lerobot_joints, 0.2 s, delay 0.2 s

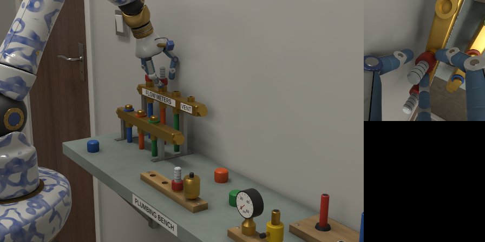R joints 7 26 14 86 -22 50 -123, 641 -14 202, 36 -15 -92, -68 63 -37, 38, tips 0 -27 146, 23 13 146, -24 13 147. Torso joints 528. Base. Camera -685 -931 541, 81 52 -28, 54 -84 0
{"j1.pos": 7.2, "j2.pos": 25.7, "j3.pos": 13.9, "j4.pos": 86.3, "j5.pos": -21.7, "j6.pos": 49.5, "j7.pos": -122.9, "grip.pos": 27, "thumb_x.pos": 0.0, "thumb_y.pos": -26.9, "thumb_z.pos": 146.4, "index_x.pos": 23.2, "index_y.pos": 13.4, "index_z.pos": 146.2, "middle_x.pos": -23.7, "middle_y.pos": 13.3, "middle_z.pos": 146.6, "t1.pos": 527.6, "forward.pos": 0.0, "left.pos": 0.0, "turn_left.pos": 0.0}

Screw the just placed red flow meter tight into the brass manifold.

{"j1.pos": 11.4, "j2.pos": 26.4, "j3.pos": 19.9, "j4.pos": 86.0, "j5.pos": -25.5, "j6.pos": 50.8, "j7.pos": -160.9, "grip.pos": 27, "thumb_x.pos": 0.0, "thumb_y.pos": -26.3, "thumb_z.pos": 146.3, "index_x.pos": 23.2, "index_y.pos": 13.5, "index_z.pos": 146.1, "middle_x.pos": -23.9, "middle_y.pos": 13.3, "middle_z.pos": 146.5, "t1.pos": 527.8, "forward.pos": 0.0, "left.pos": 0.0, "turn_left.pos": 0.0}
